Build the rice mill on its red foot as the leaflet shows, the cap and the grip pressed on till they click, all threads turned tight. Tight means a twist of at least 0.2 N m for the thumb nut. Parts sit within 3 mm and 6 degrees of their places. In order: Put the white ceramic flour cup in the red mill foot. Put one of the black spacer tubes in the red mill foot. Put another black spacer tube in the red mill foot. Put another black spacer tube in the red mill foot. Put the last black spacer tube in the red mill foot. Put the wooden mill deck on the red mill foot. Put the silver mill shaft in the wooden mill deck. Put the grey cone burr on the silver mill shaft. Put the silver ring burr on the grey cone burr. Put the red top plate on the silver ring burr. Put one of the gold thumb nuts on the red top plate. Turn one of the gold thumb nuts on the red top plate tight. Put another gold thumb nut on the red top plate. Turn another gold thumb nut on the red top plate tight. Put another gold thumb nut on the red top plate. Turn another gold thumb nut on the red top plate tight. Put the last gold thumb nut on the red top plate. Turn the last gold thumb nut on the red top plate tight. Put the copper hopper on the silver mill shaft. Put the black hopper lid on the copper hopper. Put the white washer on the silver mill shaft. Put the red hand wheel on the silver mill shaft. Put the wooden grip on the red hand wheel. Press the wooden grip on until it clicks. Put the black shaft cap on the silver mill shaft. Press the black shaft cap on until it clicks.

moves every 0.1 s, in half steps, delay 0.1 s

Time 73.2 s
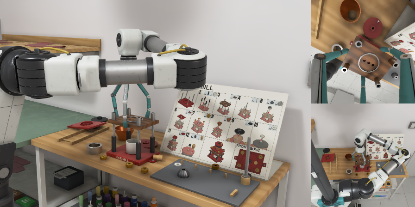C513 R476583544501600499581499442117t500442700i560534699m441534700e519525469

R498514500
R498530500
R498548498
R496554498e501516486
R496554498
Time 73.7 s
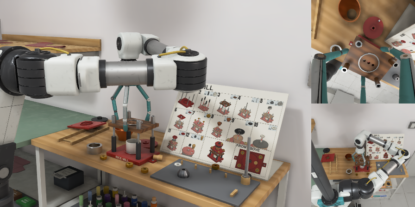C513 R476588544501600499581499442117t500442700i560534699m441534700e519527468

R496548498t500505501
R498532500
R498516500
hold
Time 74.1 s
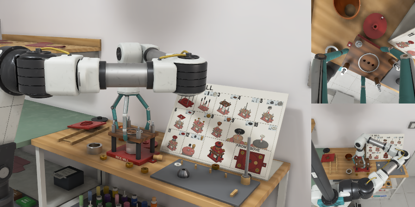C513 R476596544501600499581499442117t500441700i560534699m441534700e519529467

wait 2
Rt500503500i481495501m519495501
Rt500501500i500500501m500500501
R498500498t500499500i501501500m499501500
Rt500498500i501501500m499501500
Rt500497500i501501500m499501500
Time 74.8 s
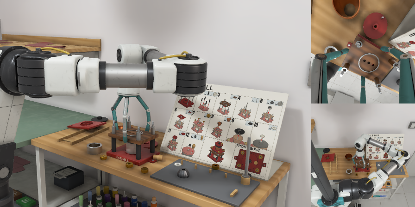C513 R476596544501600499581499442121t500440700i562535700m439535700e519529467

Rt500497500i501501500m499501500
R496498500t500489500i505503500m495503500
Ri504503500m496502500
Rt500493499i501501500m499501500
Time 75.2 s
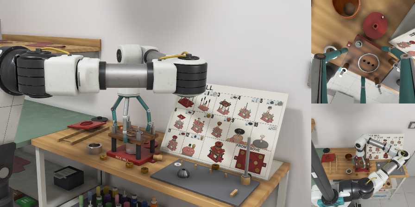C513 R476597543501600499581499442133t500431701i566538700m435537700e519529467

Ri498499500m502499500
Ri497498500
hold
R498484498
R500458498
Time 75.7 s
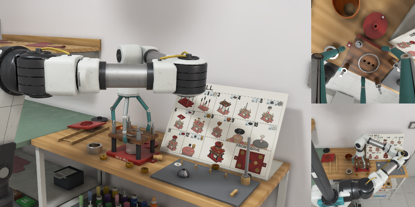C513 R476597544501600499581499442133t500427700i564537700m436537700e519529467

R510438492500502500500
R523428483
R541432472500504500500t500505500i496498500m504498500
R554442463t500511500i491495500m509495500
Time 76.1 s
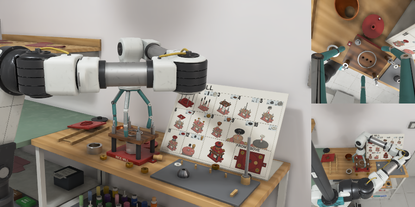C513 R479588542501600500581499441133t500428700i563536700m437537700e519526464

R566454457500504500500t500512500i490494500m510494500
R570466452500504500500t500512500i490494500m510494500
R574474450t500512500i490494500m510494500
R574480450500504500500t500512500i490494500m510494500
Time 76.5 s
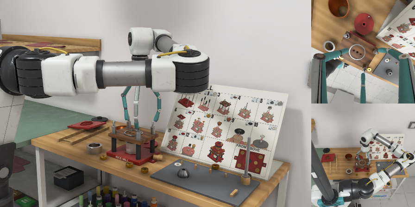C513 R489581535501600500580499439103t500444700i551529700m449529700e519526453

R574484450500504500500t500512500i490494500m510494500
R574486450t500512500i490494500m510494500
R576486450500504498500t500512500i490494500m510494500
R576486450500504498500t500512500i489494500m511494500
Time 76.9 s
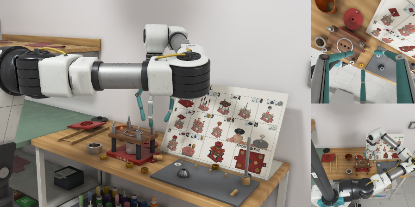C513 R502578528500600500578500438071t500461700i537521700m462521700e517526442

R576486450500506498500t500512500i489494500m511494500
R574486450t500512500i489494500m511494500
R576486450498504500500t500512500i489494500m511494500
R576488450498504500500t500505500i490494500m510494500
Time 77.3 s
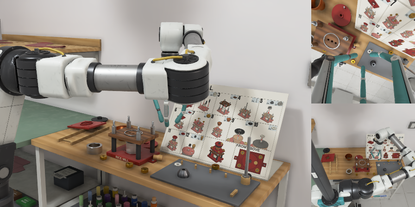C513 R515576520501600500577500436038t500477700i523513700m476514700e514527433

R576488450500504500500t500504500i495497500m505497500
R576488448500504500500t500503499i498499499m502499499
R574486448500504498500t500508498i493496497m507496497
R574486450500504498500t500499500i499499500m501499500
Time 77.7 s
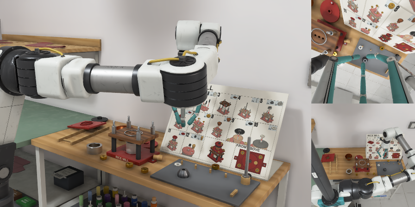C513 R527575512500600500575500434022t500484699i516509699m484509699e512527427

R574486452500504498500t500497501
R576486450500504500500
R576484448500506500500
R576486450
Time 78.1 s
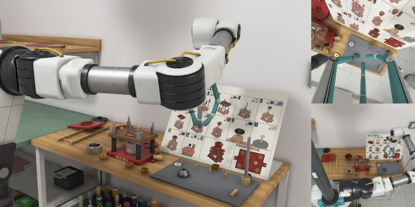C513 R540573504500600500574500432021t500483699i515508699m485508699e511527424

R576486450500504498500
R574486450500504498500
R574486450500504498500
R574486450500504498500
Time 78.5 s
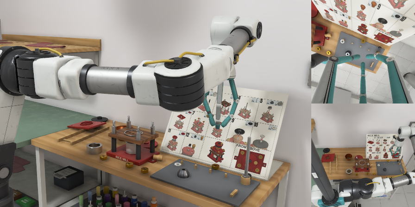C513 R553571496500600500572500431022t500483699i515508699m485508699e510527423

R574486450500504500500
R576486450500504500500
R566500455500504498500
R550524465500504498500
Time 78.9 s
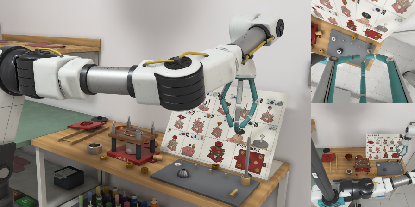C513 R565570488499600500570501429022t500483699i515508699m485508699e511527424

R529550479
R513570489
R504576496
R498572496
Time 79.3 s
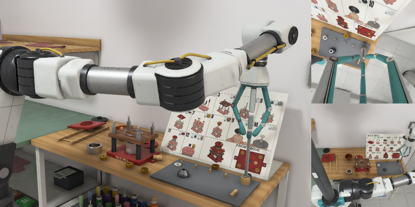C513 R571578485500600500569500428022t500483699i515508699m485508699e510528422

R496554498
R496532500
hold
hold
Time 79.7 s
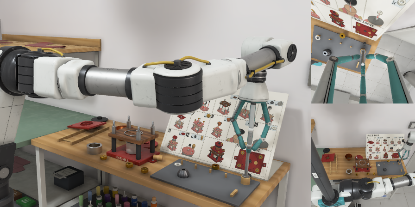C513 R571587484500600500569500428022t500483699i515508699m485508699e509529421

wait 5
R496496500
hold
hold
R494518500
R494542498
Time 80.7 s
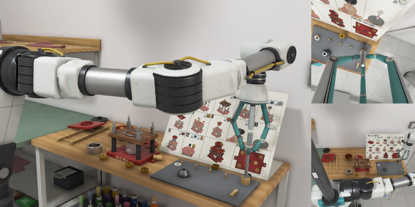C513 R571588485500600500569500428022t500483699i515508699m485508699e509529420

R494558498
R496558498
R496540500
R496522500
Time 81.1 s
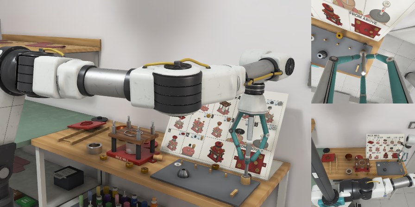C513 R571597484500600500569500428022t500483699i515508699m485508699e509530419

hold
Rt500503500i498499500m502499500
Rt500505500i496498500m504498500
Rt500505500i496498500m504498500
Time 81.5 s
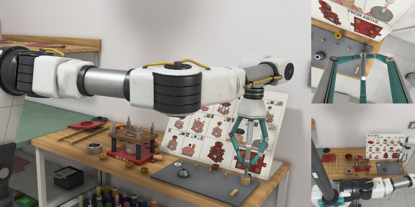C513 R571598484500600500569500428017t500486699i513507699m487507699e509530419

Rt500505500i496498500m504498500
Rt500505500i496498500m504498500
Rt500505500i496498500m504498500
Rt500501500i500499500m504498500
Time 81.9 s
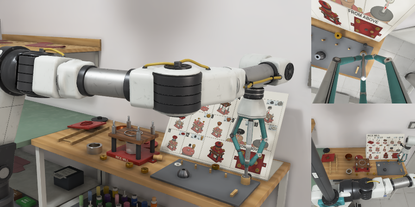C513 R571598484500600500569500428008t500491700i509506700m491505700e509530419

Rt500503498i496497498m504498498
Rt500509496i489493495m510494495
Rt500511496i486493494m511493494
Rm511493495
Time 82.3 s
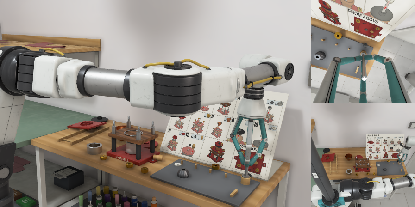C513 R571598484500600500569500428005t500492699i509505699m492505699e509530419

Rt500509497i487493495
hold
hold
R494470502
R486446507
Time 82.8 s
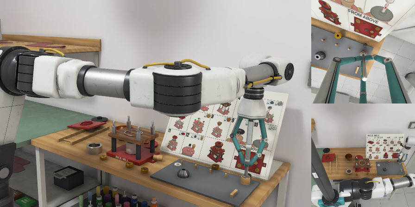C513 R571598484500600500569500428005t500492699i508505699m492505699e509530419

R457434526
R422440546
R395454563t500510497i486491494m513492495
R381464572t500511496i484490493m515492494
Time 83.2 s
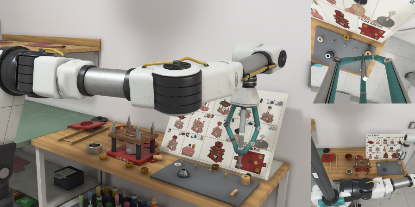C513 R562588490500600500569500428005t500492699i508505699m492504699e508529419

R376470574t500513495i482489492m517491492
R376474574i482490492
R376476574
R376476576m516490493
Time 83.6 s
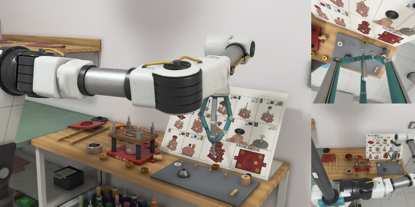C513 R542584502501600500569500428004t500493699i508505699m493505699e510529421

R374476576
R374474576
R374474574e523498557
R376476574e523498567
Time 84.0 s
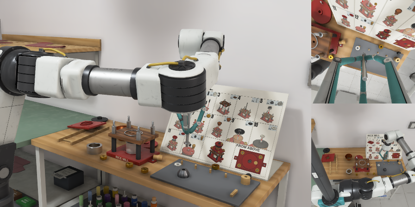C513 R525581513501600500569500428004t500493699i508505699m492504699e512529426

R376476574e524494577
R376478576e524496585
R376476576
R374476576
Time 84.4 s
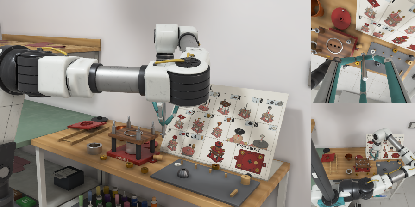C513 R503578527500600500569500428004t500493699i508505699m492504699e517529443

R376476574
R379484570
R407502555
R438520535t500512496m517491493
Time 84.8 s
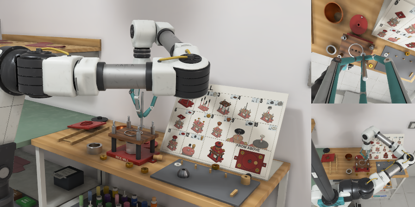C513 R484575538501600500569500428004t500493699i508505699m492504699e519528462

R469524516
R486516505
hold
hold
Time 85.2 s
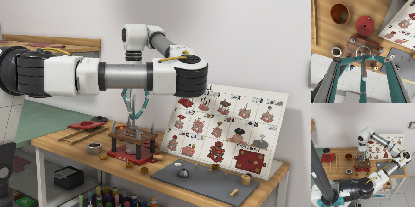C513 R480579541500600500569500428004t500493699i508505699m493505699e519529465

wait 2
R496500500
R496504500500500498500
R494508500502500498500
R494510498502500496500
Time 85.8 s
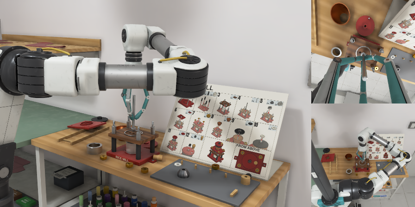C513 R480580541500600500569500428004t500493699i508505699m493505699e519530465

R494512498
R496512498
R498512500
R498512500
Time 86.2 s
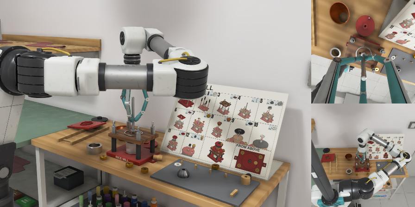C513 R480582541502600501569499428004t500493699i508505699m493505699e519531465

R498512498e499500488
R496512498
R496508498
hold
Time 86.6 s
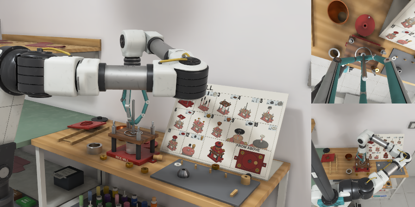C513 R480584541502600501569499428004t500493699i508505699m493505699e519530464

R498496500
hold
hold
hold
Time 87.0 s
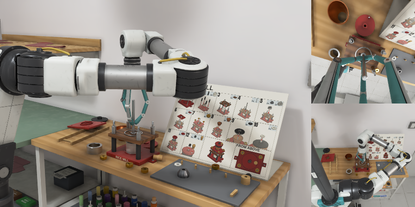C513 R480584541502600501569499428004t500493699i508505699m493505699e519530464

R496498498
hold
Rt500507498i489494496m511494496
Rt500501499i498499499m502499499
Rt500499500i501500500m499500500
Rt500499500i501501500m499501500
Rt500498500i501501500m498501500
Rt500498500i502501500m498501500
Rt500496500i503502500m497502500
Rt500496500i502501500
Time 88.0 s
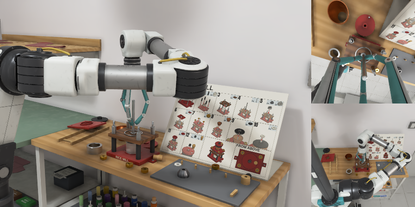C513 R480584541502600501569499428013t500488699i512507700m489507699e519530464

Rm498501500
hold
R496488500t500499500
R496466500
R496436500
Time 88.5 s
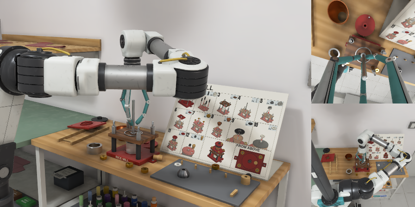C513 R480583541502600501569499428017t500485699i513508700m487508699e519530464

R496402500e498460510
R498378500e496432508
R496364500
R504374492t500495500i505502500m495502500e489412489
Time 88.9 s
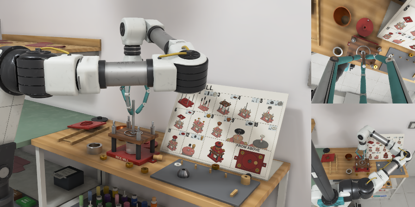C513 R480571541502600501569500428017t500485699i513508700m487508699e519525466

R522412469t500489500i509505500m491505500e492442458
R545462446t500485500i513507500m487507500e496478418
R565514429e499522394
R572554422i505503500m495503500e496544380
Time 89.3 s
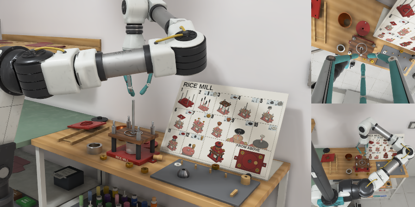C513 R484555536502600501569500428044t500471699i524514700m476514699e518515458

R574576422498500502500e490550376
R570586420
R568588423
R568590423
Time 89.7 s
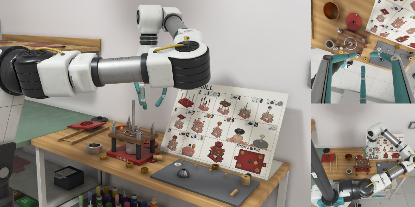C513 R497567523500600501569500428050t500468699i527515700m473515699e516523439

R568590425
R570590424
R570590422
R570590422500500500500
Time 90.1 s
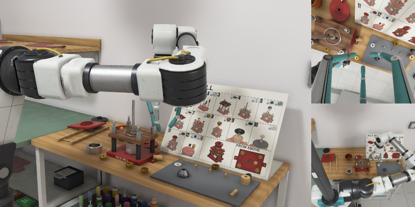C513 R508582511500600500569500428050t500468699i527515700m473515699e510528422

R568590423
R563582429
R551566443
R536546460
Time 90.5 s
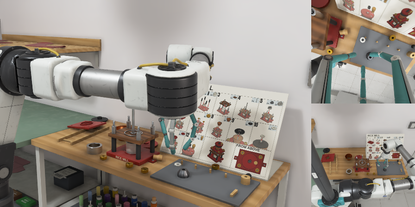C513 R519595501500600500569500428050t500468699i527515700m473515699e505530413

R519526477
hold
R500502496498500500500
hold
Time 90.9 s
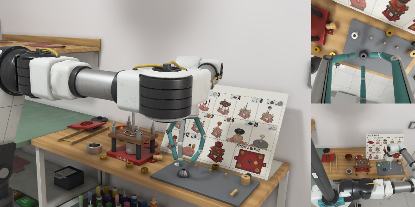C513 R524602495500600500569500428050t500468699i527515700m473515699e503530409

hold
hold
hold
R498510500
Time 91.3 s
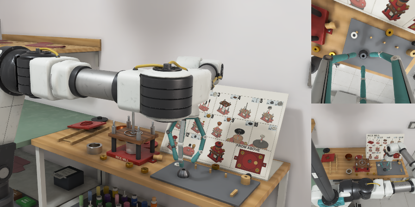C513 R524602495500600500569500428050t500468699i527515700m473515699e503530409

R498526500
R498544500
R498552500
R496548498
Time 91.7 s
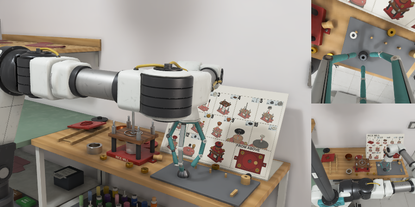C513 R524608496500600499569500428050t500468699i527515700m473515699e503530410

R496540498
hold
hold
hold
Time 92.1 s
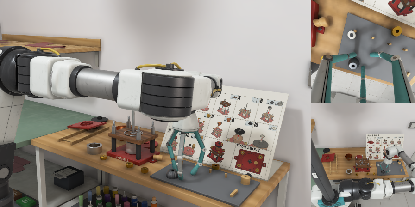C513 R524613495500600500569500428050t500468699i527516699m473516699e503530410

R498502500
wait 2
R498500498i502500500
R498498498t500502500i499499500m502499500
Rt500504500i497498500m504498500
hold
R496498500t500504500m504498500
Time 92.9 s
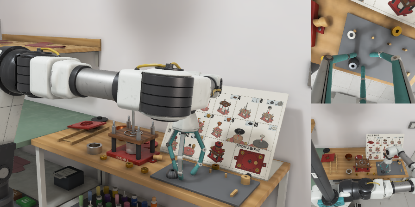C513 R524613495500600499569500428046t500471699i526515699m474515699e503530410

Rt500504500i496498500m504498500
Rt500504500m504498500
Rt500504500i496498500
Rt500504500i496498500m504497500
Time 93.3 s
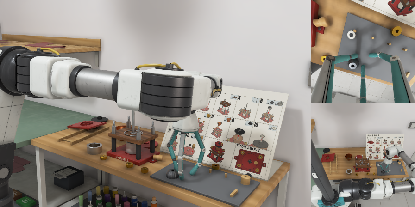C513 R524613495500600499569500428038t500476699i523513699m477514699e503530410

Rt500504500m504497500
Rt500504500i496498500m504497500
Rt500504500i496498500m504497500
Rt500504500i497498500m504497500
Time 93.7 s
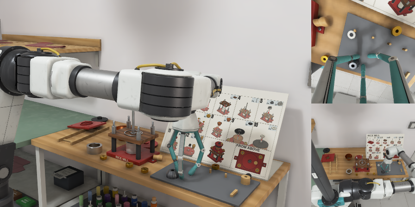C513 R524613495500600499569500428030t500482699i519511699m479512700e503530410

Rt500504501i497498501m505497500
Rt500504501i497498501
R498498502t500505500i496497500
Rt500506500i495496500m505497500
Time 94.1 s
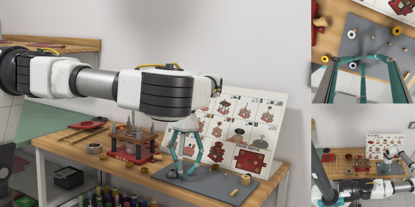C513 R524612495500600499569500428021t500487700i515510700m483510700e503530410

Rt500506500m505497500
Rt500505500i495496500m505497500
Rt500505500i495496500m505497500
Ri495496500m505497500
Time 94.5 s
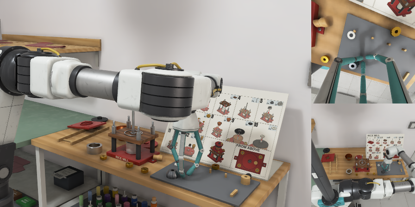C513 R524612496500600500569500428009t500495700i512508700m489507700e503530410

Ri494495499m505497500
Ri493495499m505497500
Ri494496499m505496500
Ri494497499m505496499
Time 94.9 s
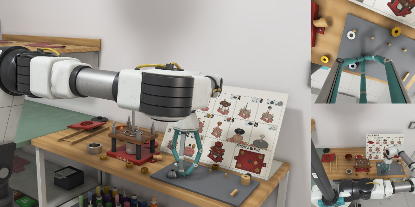C513 R524612495500600500569500428001t500497700i508505700m493505700e503530410

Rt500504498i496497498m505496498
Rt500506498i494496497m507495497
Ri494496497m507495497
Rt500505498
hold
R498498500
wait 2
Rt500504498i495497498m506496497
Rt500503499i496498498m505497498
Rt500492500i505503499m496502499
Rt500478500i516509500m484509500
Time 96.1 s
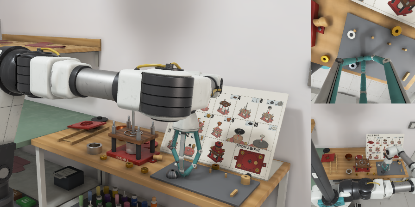C513 R524613495500600499569500428000t500496700i506504699m494504700e503530410

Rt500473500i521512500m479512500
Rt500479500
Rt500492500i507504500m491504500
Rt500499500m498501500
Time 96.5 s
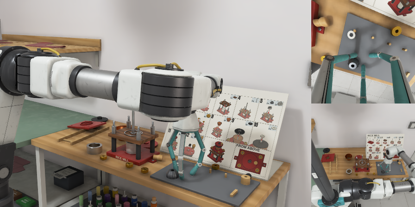C513 R524613495500600500569500428050t500467700i527516699m474516700e503530410

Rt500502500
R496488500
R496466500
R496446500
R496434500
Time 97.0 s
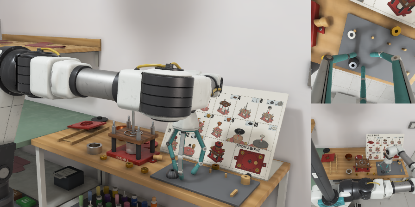C513 R524610495500600500569500428050t500469700i527516699m473516700e503530409

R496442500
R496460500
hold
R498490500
